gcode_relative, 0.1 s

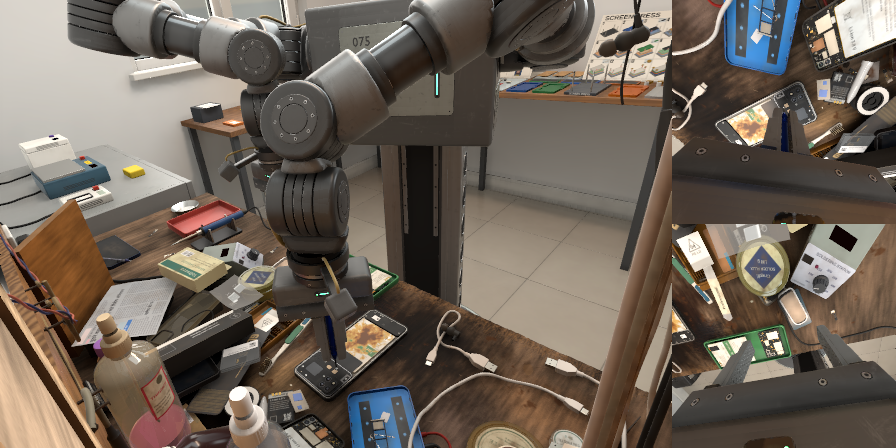R 371 -140 92, 0 0 -100, -41 -91 0, 88. L 579 26 45, 0 0 -100, 43 -90 0, 8. Base. Camera 912 215 425, -80 -39 -47, -38 92 -11

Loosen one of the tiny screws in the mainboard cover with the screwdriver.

T2 G91 G1 X0.0 Y0.0 Z0.0 A0.0 B0.0 C-12.2 S0.2
